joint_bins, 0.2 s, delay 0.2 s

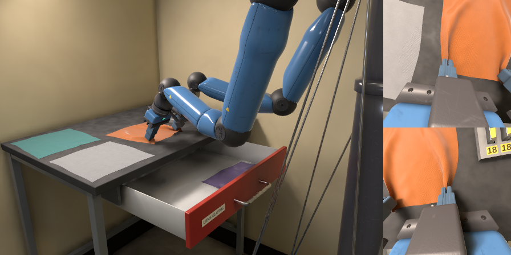R joints -22 17 91 -11 -80 20, 617 -48 827, 51 0 -86, 1 -100 0, 2. L joints -15 14 96 -8 -79 15, 615 106 826, 52 1 -85, 1 -100 0, 2. Torso joints 626. Base. Camera -248 903 1210, 61 -74 -29, -78 -63 -3

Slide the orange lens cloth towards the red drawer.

125 119 141 127 121 131 11 126 120 140 130 121 127 13 128 128 128 128
